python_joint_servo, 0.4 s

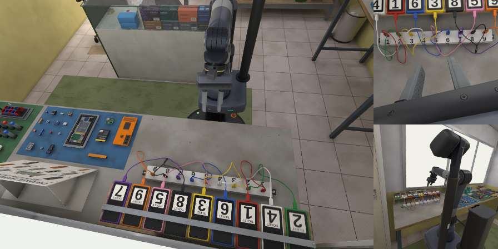R joints 1 -4 87 0 66 -15, 458 -10 338, 52 -2 -86, 19 -97 13, 41. Torso joints 463. Base. Camera 890 9 908, -52 -14 -84, -14 99 -8
arm.servo_j([0.024, -0.065, 1.521, -0.003, 1.145, -0.258])
arm.gripper.move(0.041)
torso.move(0.463)
base.move(0.000, 0.000, 0.000)

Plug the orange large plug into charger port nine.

arm.servo_j([0.029, -0.062, 1.520, 0.000, 1.141, -0.263])
